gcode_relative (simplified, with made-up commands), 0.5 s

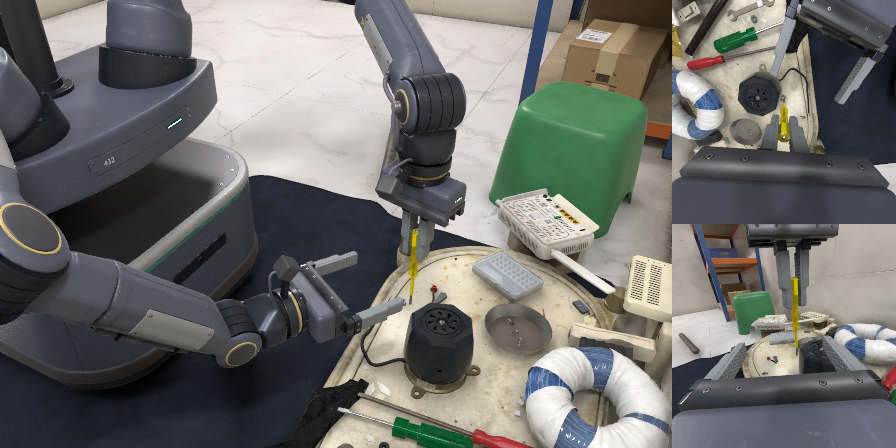R 531 33 220, 53 85 -4, 85 -53 -1, 110. L 582 73 276, 0 0 -100, -97 26 0, 13. Camera 784 -571 790, -37 72 -58, 89 46 0

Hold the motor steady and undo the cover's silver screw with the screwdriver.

T1 G91 G1 X23.0 Y-10.0 Z-22.9 A-10.3 B7.7 C-10.8 S110.0
T2 G91 G1 X33.5 Y-9.4 Z12.4 A0.0 B0.2 C-51.2 S0.0
